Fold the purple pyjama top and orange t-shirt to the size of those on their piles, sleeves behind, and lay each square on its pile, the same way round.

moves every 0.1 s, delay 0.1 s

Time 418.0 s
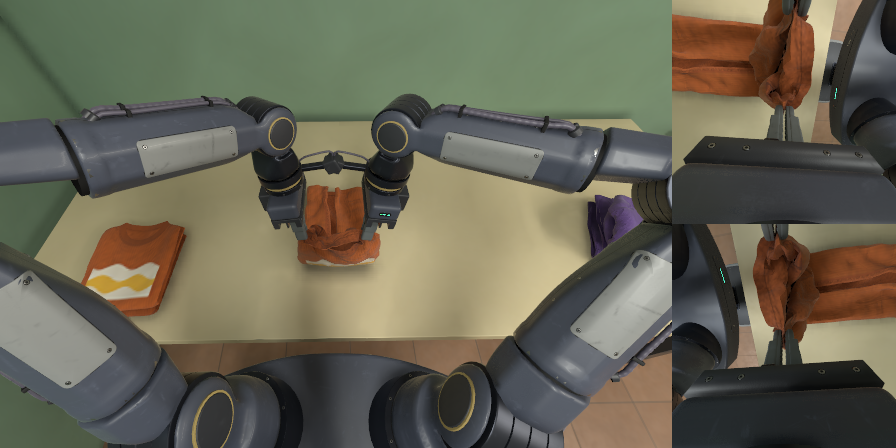C554 R514619335486598487500513599004e588553303 L483619335514598487500487401003e423538290 E500554

R500499531496500500500 L500499530496500500500
R499501530496500499500 L500501530496500500500
R500503529496500499500 L500503529496500500500
R500506529497500500500e489520523 L499506528497500500500
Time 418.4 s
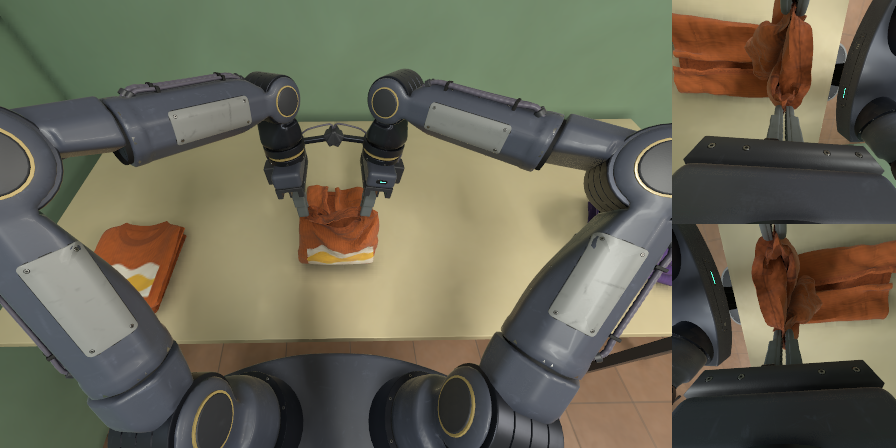C555 R514619348487597481500519598004e583560313 L483619348514597481500481402003e427544302 E500554

R500509529497500500500 L500509528497500500500
R499512528497500500500 L500511528497500500500
R499513528496500500500 L500513527496500500500
R500514527496500500500 L500514526496500500500
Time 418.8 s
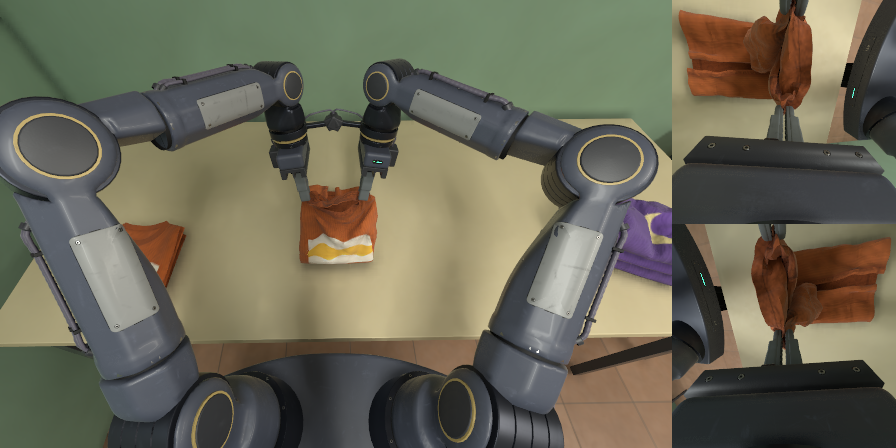C555 R514623361487596476499524597004e578568322 L483623360514596476500475403003e431552313 E500554

R500515526497501500500 L500515525497500500500
R500516524498500500500 L500516523498500500500
R500518522498500500500 L500519522498500500500
R499521522497500500500 L500521521497500500500
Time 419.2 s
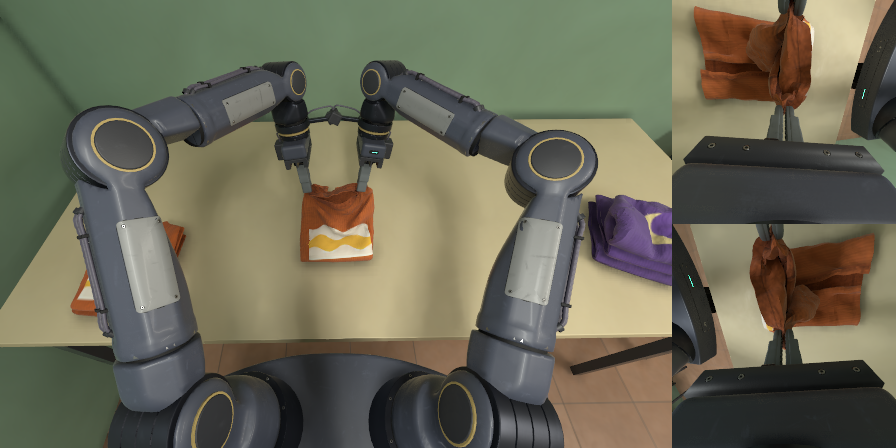C555 R514631373486595470500530595004e571576329 L483631372514594470500470405003e436562323 E500554

R500522521 L500522520
R500523520498500500500 L500524519498500500500
R500524517498500500500 L500524517498500500500
R500526516498500500500 L499525516498500500500
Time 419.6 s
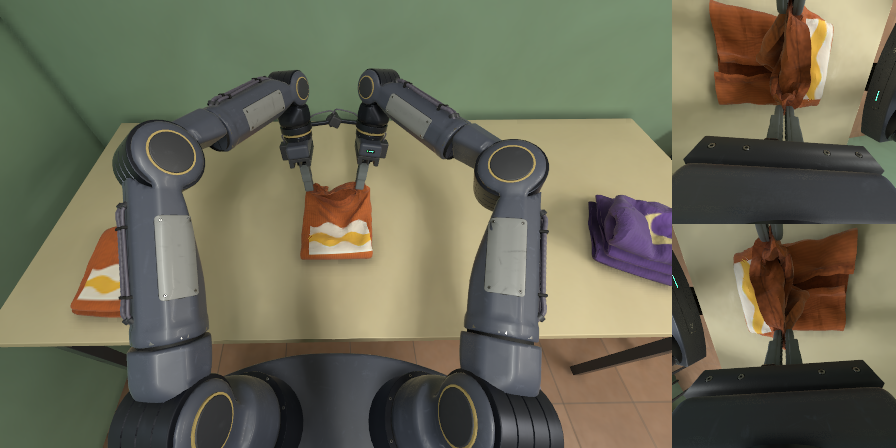C555 R514640381486593467500533594004e563585334 L483640380514593467500467406003e441573330 E500554

R500526515498500500500 L499526515498499500500
R500526514498500500500 L500527513498500500500
R500526512498500500500 L500526512499500500500
R500523508 L500522509499500500500
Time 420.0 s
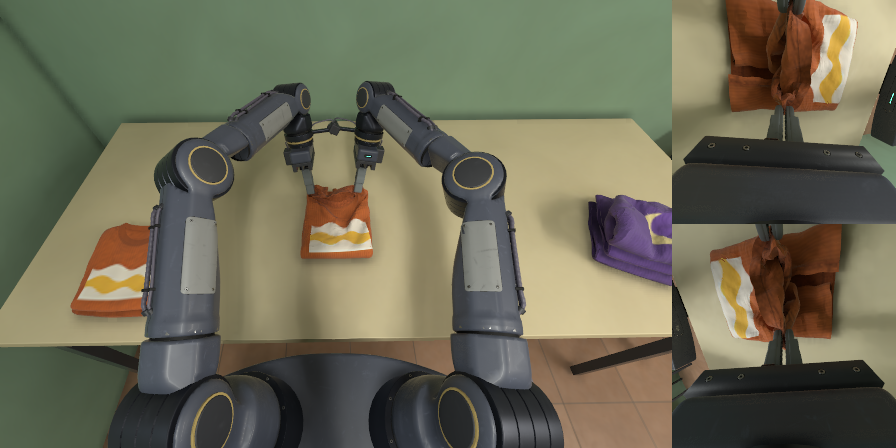C555 R514652388486592464500537593004e554595338 L483653387514592464500463407003e447586336 E500554

R500517505 L500517505
R500508502 L501509501
L500502500500500500500
L500499499
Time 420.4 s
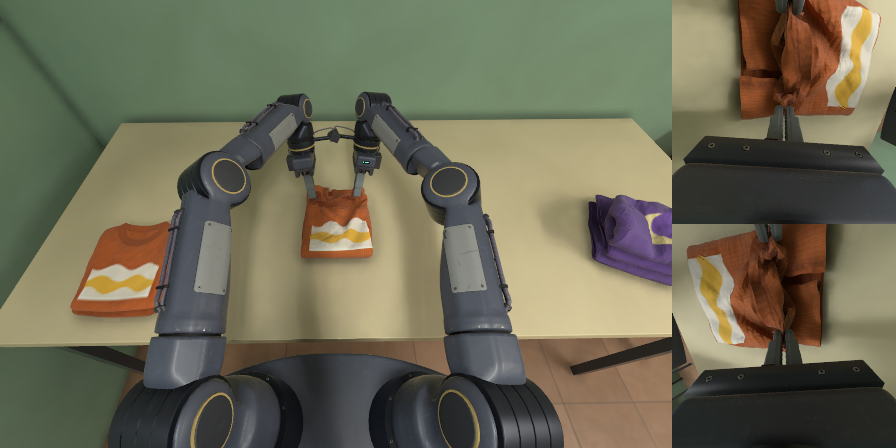C555 R514657390486592463500537593004e551599338 L483658389514592463500463407003e449591337 E500554

hold
hold
R500499498499500500500
hold
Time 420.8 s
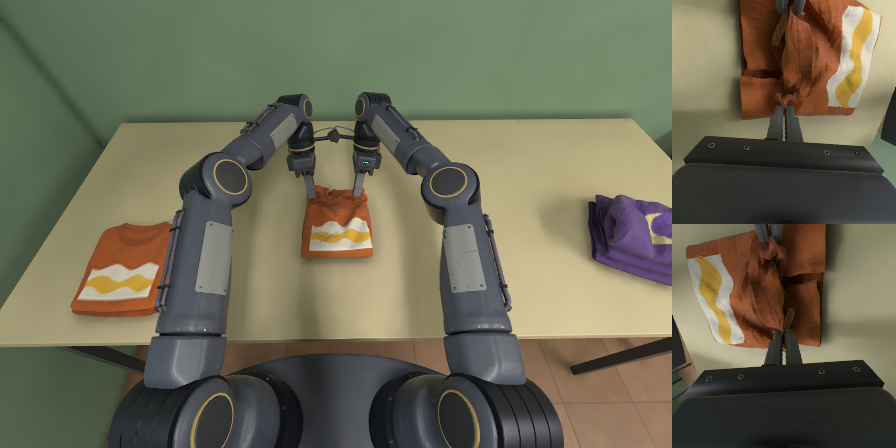C555 R514657390486592463500537593004e551599338 L483657389514592463500463407003e449591337 E500554

hold
hold
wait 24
R501503499 L500502500
R501506501501500500500 L501505502501500500500
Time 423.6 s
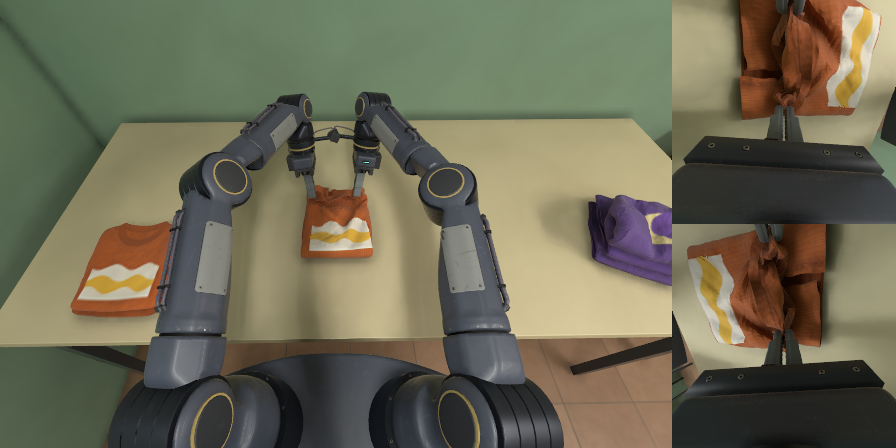C555 R514658390486592463500537593004e550600339 L483658389514592463500463407003e449591337 E500554

R501507501 L501507502
R501506501501501500500 L500506501502500501500
R500507500 L500506500
R500507500 L500506500
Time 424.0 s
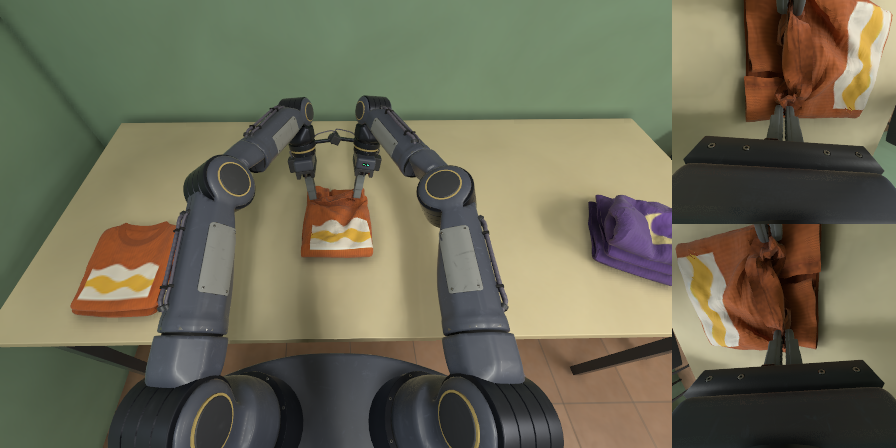C555 R514661391486592464501537593004e550601339 L484661390514593465500464407003e450593338 E500554

R500504499 L500505500
hold
hold
hold
hold
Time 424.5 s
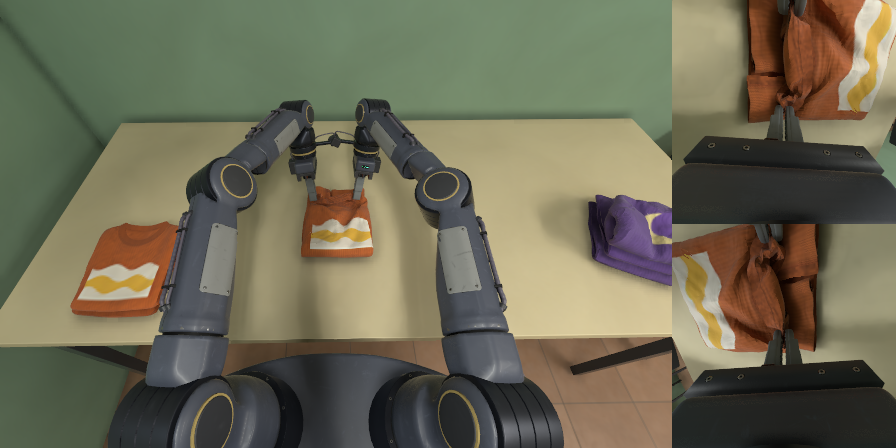C555 R514662392486592464501536593004e549602339 L484662391514593465500464407003e451594338 E500554

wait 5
R500500499501499500510 L499499499500500500510
R500500501502499500521 L499499501501500499522
R500500504504500500500 L499500505503501499500
R499500507507500500521 L500500509506501500525
R499499511509500500500 L501499513509500500500
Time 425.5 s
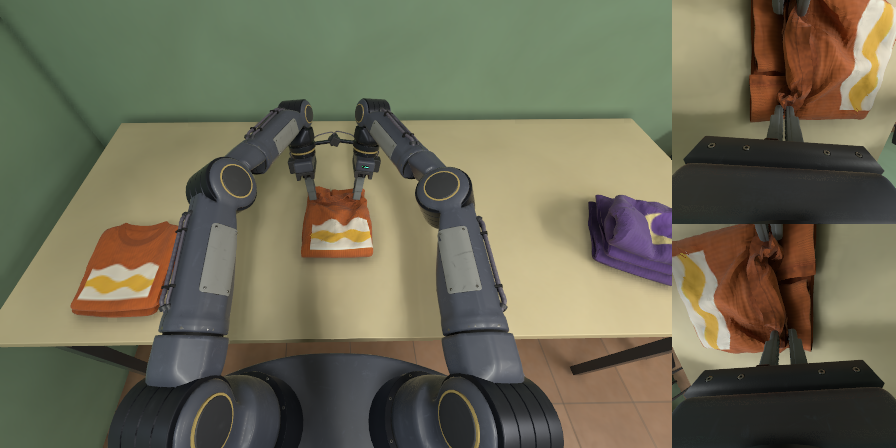C555 R514662394486594469500531595027e551601339 L484662393514594468499468405017e451594338 E500554

R499499514511500500500 L501498516511499500512
R499498516511500500500e504498500 L501499518511500500500
R499498517511500500503e504499499 L501499518511500500500
R499497516511500500500 L501497516511500500500
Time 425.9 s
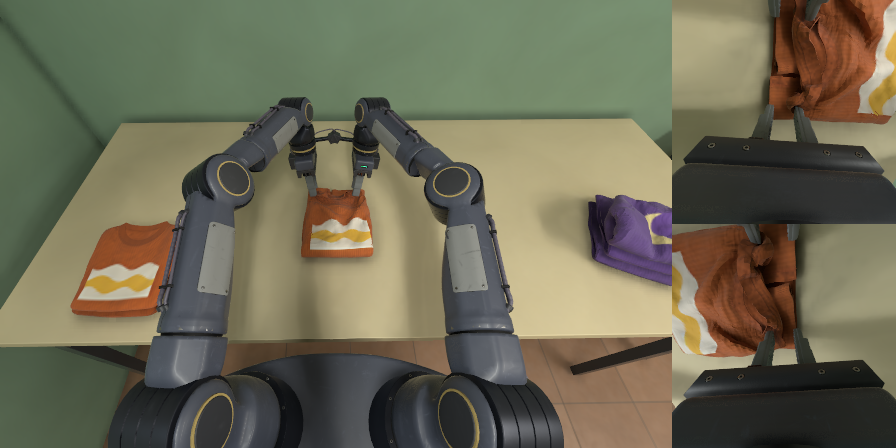C555 R513662401486598484500516599030e553599338 L484662401514598483500483401029e450592337 E500554

R499495512510500500506 L500494513510500500508
R500489507508500500500 L500489508508500500500
R500485503505500500505 L500485503505500500505
R500481501 L500481500
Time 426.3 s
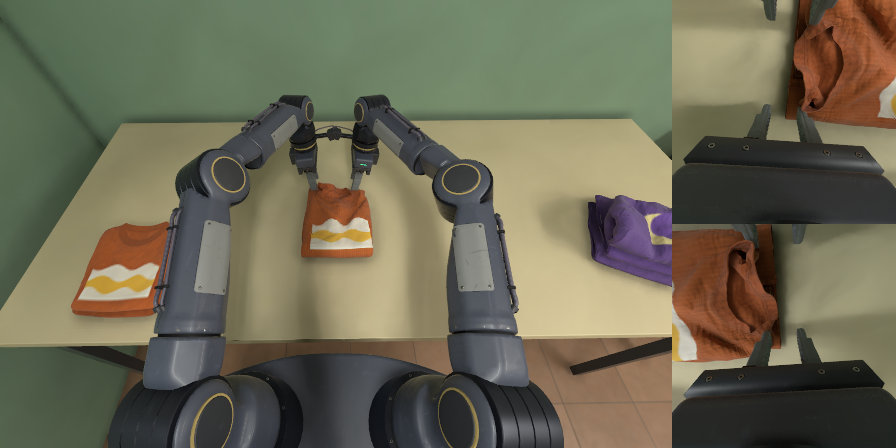C555 R513659405487599495500505600041e556595337 L484659405514599495500495400042e448586336 E500554

R499481499501500500504 L500481498501500500503
R500481496500500500500 L500482496
R500483493499500500503 L500483494499500500503
R500483491 L500483491498500500500
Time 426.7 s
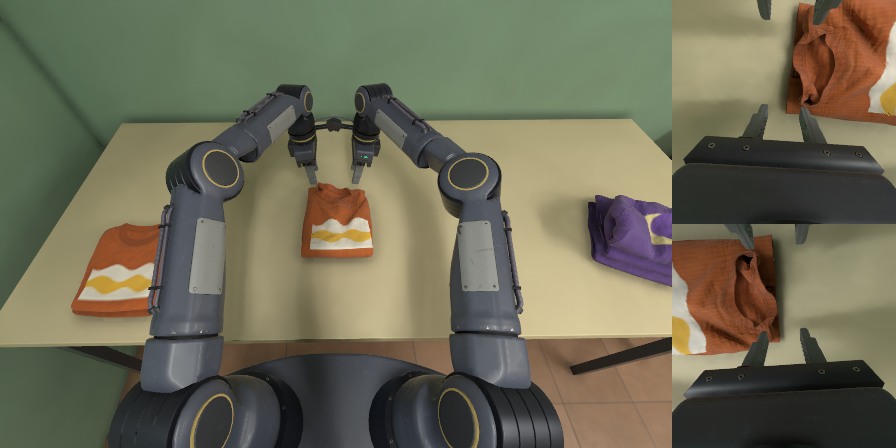C555 R513651404487599495500505600048e557590336 L484651404514599495500495400048e448582334 E500554

R500484490498500500500 L500484489
R501487489 L500486489499500500500
R500491491 L500491491
R500495495 L500496495499500500500
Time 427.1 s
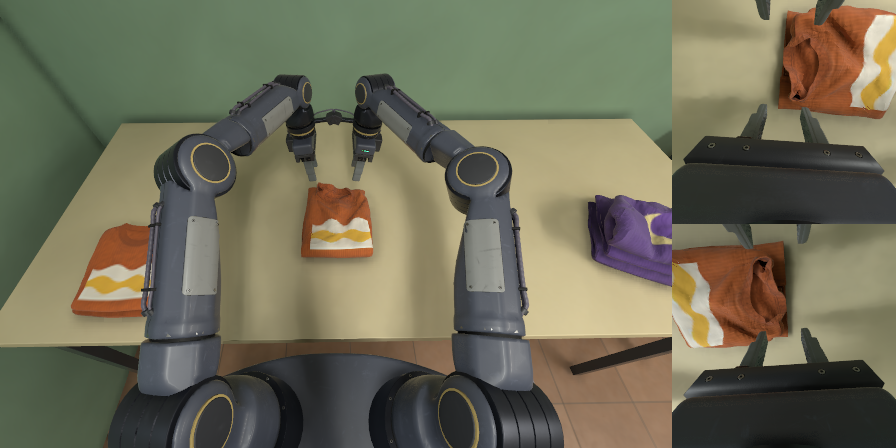C555 R513646401487599494500506600048e559586335 L484646401514599493500493400048e446577332 E500554

L500498498499500500503
hold
hold
hold
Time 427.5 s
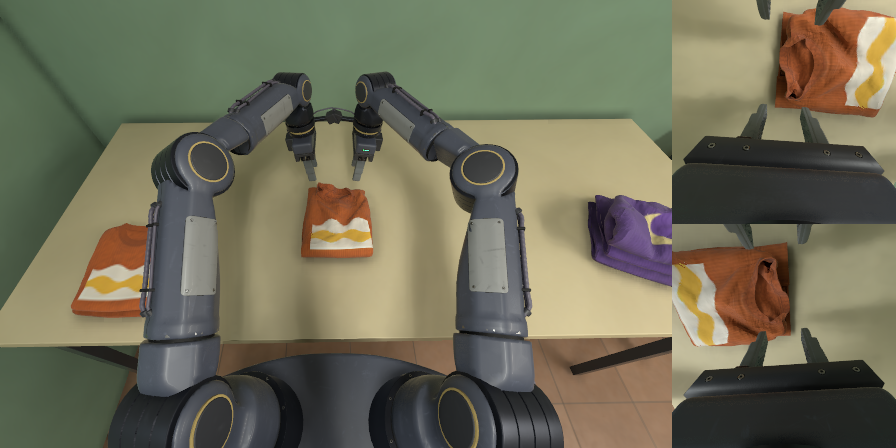C555 R513646400487599494500507600048e559586335 L484646400514599492500492400051e446577333 E500554

hold
hold
R501503496500500501504 L500503496501500499500e493502501
R502507493500500503509 L501507493501500498507
R502511491500500504500 L502511491501499496500
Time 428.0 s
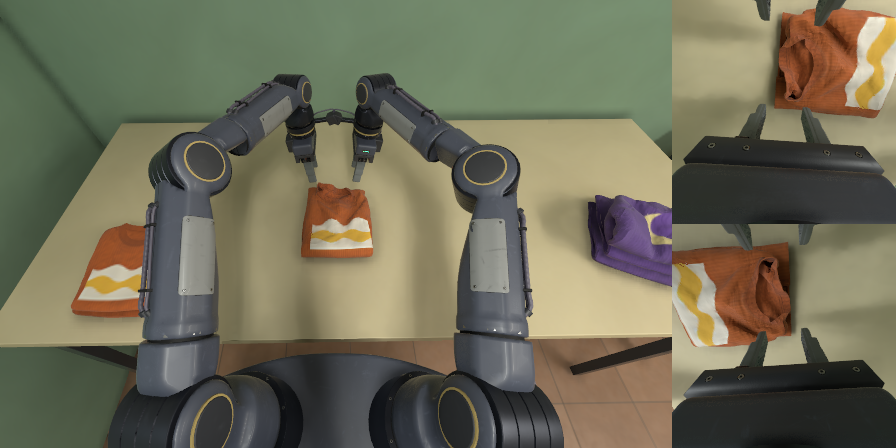C555 R514648399484599494500506600052e562586335 L485648399516598493500493400051e444577332 E500554

R502515491499501505512 L504514491500499495509
R501517494499501504500e513512500 L503517493500499496500
R500518497500500503500e508514502 L502518497
R498518498 L502518499500500499500
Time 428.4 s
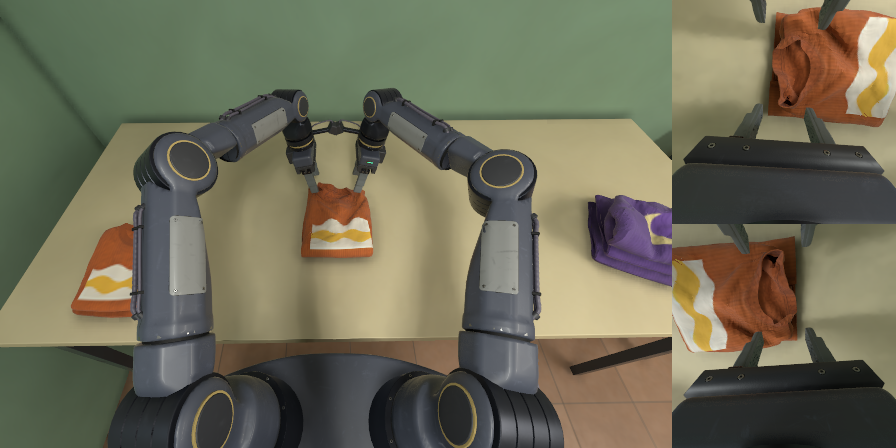C555 R514655397479598493500507600060e567589334 L486655397520598493500493400060e440578332 E500554

R498519498 L501519499
R498519499 L501519499
R499519499 L501518498
R499515499 L502515498
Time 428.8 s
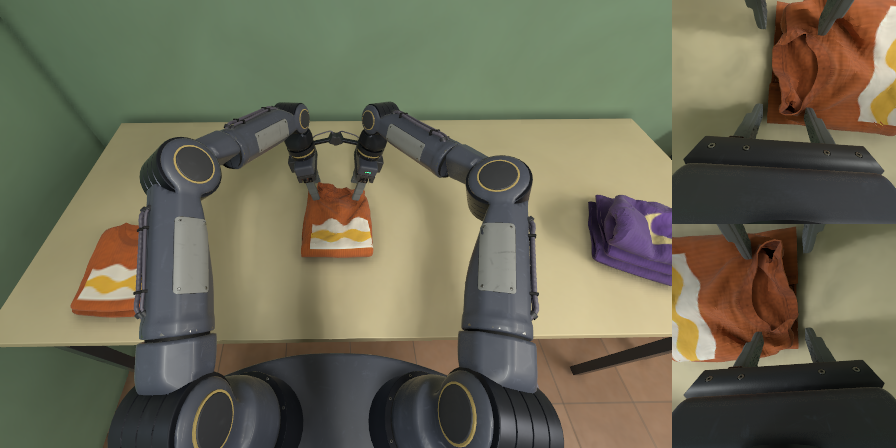C555 R513663397479597493500507600060e567593335 L486663397521598493500493400060e440582334 E500554

R500510499 L501510499
R500505499 L500505500
hold
hold
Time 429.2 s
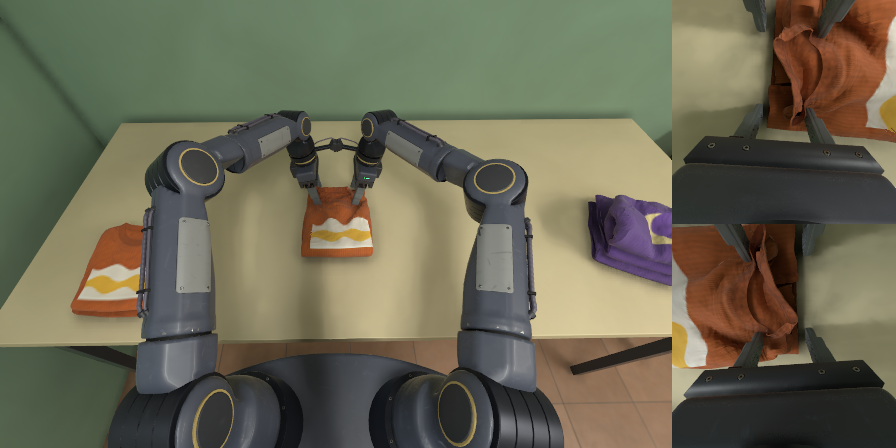C555 R513665397479598493500507600060e567594336 L487665397521598493500493400060e440583334 E500554

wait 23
R499500499 L500500498
R499501498499500500500 L500502498
R499502498 L500503499499500500500
R500501499499500500500 L501503499
R500501499498500500500 L501503498499500500500
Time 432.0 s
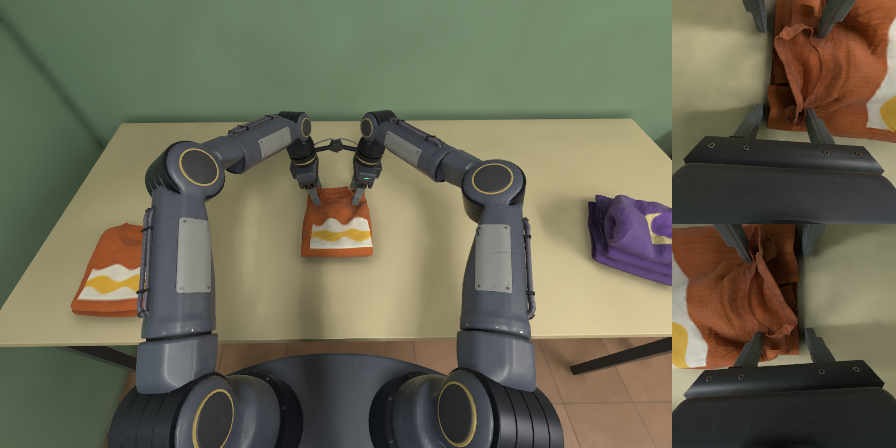C555 R513666397479597492500508600060e567595336 L487666397521597492500492400060e441584335 E500554

R499501498 L501502498499500500500
R499502498499500500494 L500502498498500500494
R500501497499500500500 L501502497
R500500496499500500488 L501502495499500500488
